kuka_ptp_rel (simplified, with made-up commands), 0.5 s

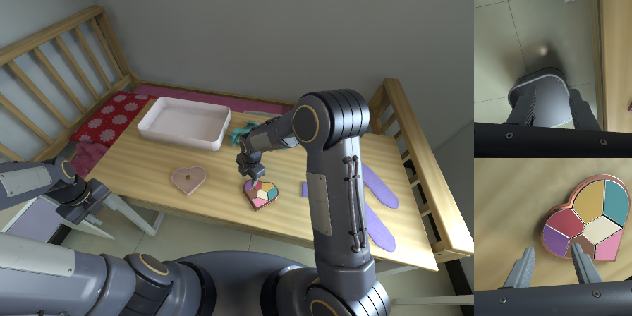R joints -31 54 -13 96 -13 39 -98, 463 -33 62, 0 0 -100, -76 -65 0, 47. L joints 57 1 17 123 -22 44 -143, 262 419 161, 0 0 -100, 89 -46 0, 43. Torso joints 543. Base. Camera 47 4 748, 60 2 -80, 3 -100 0

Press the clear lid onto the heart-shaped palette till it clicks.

R: PTP_REL {A1 -9.13, A2 11.60, A3 2.13, A4 -18.13, A5 3.90, A6 9.57, A7 8.12}
R: GRIP(38.2)
L: PTP_REL {A1 -0.01, A2 -0.06, A3 0.01, A4 0.01, A5 0.03, A6 0.04, A7 -0.01}
